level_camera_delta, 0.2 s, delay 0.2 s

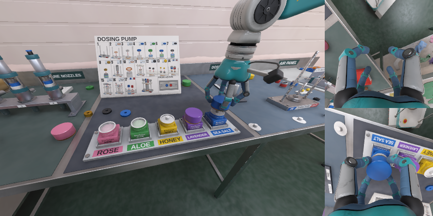R 189 177 298, 0 100 1, -95 0 32, 49, tips 0 -30 123, 31 0 123, 0 32 123, -31 0 123. L -379 137 -1, -1 100 1, 47 1 -88, 59, tips 0 36 123, 36 0 123, 0 -36 123, -36 0 123. Base. Head -29 34. Camera 274, 0 57 82, 100 0 0

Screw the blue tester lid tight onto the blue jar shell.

R499515499500500500485t500508498i487500496m500486496r513500496 L500500500500500500501t500500500i500500500m500500500r500500500 B500500500
